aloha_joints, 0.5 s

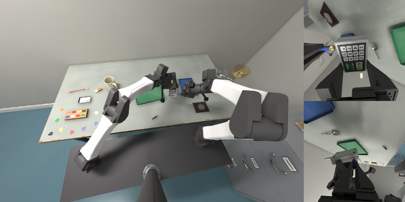R joints -16 -9 136 29 43 -69, 361 -288 152, 47 63 -62, -85 51 -13, 9. L joints 49 62 47 17 73 37, 441 -253 130, 29 -77 -57, 47 63 -62, 65. Camera 19 -12 729, 49 -9 -87, -18 -98 0
[0.857, 1.090, 0.823, 0.298, 1.281, 0.640, 0.86, -0.287, -0.149, 2.372, 0.509, 0.747, -1.198, 0.12]

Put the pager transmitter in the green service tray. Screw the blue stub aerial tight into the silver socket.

[0.858, 1.090, 0.823, 0.298, 1.281, 0.640, 0.73, -0.377, 0.041, 2.244, 0.544, 0.710, -0.214, 0.06]
